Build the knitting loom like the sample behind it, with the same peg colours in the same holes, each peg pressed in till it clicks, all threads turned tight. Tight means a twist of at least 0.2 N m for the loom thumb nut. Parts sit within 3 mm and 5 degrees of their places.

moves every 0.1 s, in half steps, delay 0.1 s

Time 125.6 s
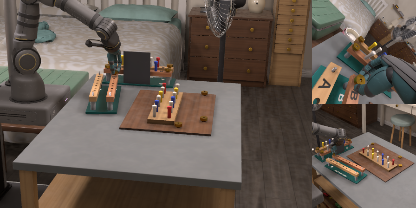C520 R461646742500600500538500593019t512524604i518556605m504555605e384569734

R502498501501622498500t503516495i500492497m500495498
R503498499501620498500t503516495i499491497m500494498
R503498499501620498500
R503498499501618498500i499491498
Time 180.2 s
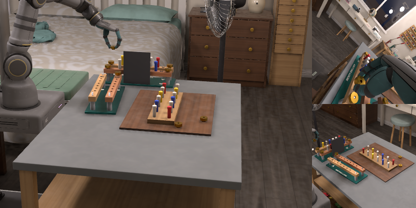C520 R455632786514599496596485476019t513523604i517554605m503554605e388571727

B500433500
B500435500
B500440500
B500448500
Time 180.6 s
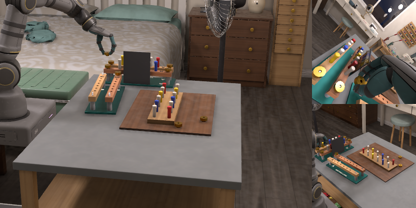C520 R452632759514599496596485476019t513523604i517554605m503554605e384571700

B500457500
B500469500
B500481500
hold
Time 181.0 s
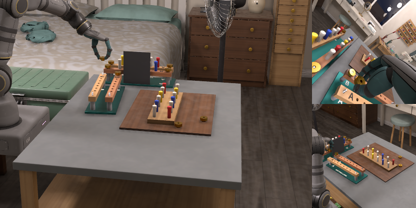C520 R449632742514599496596485476019t513523604i517554605m503554605e382571681

hold
hold
hold
hold
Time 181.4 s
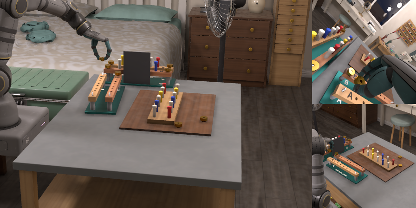C520 R449632742514599496596485477019t513523604i517554605m503554605e381571679

R501518498
R501538498
R499548497
R499546497502500501500
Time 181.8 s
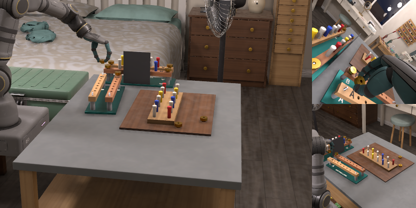C520 R449636742514599496596485477019t513523604i517554605m503554605e382572680

R499534497
R501522498
hold
R501504498
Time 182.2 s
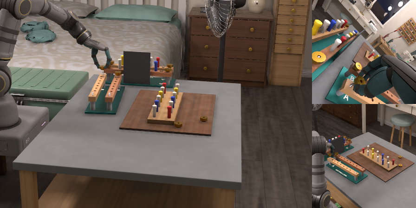C520 R449641742514599497596486476019t513523604i517554605m503554605e384572680

hold
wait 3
R502500501
R504502502
R502506501
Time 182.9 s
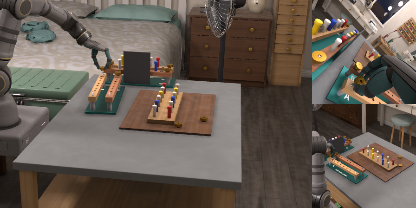C520 R449642742514599497596486476019t513523604i517554605m503554605e384572681

R503510499
R501510498
R501512498
R501510498
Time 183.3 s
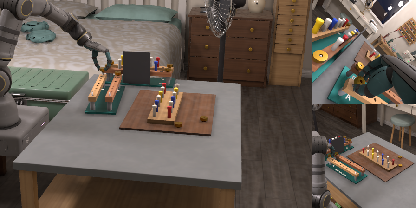C520 R449643743514599497596486476019t513523604i517554605m503554605e386573681

R501512498
R501512498
R501510498
hold
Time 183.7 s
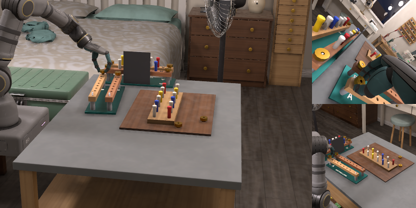C520 R449645743514599497596486476019t513522604i517554605m503554605e386573681

R501498498
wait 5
R500500496502500505500t501507499i500495499
R499500493504500511500t500503499i500498499m500499499
R501500494506498519500t500499500i500501500m500501500
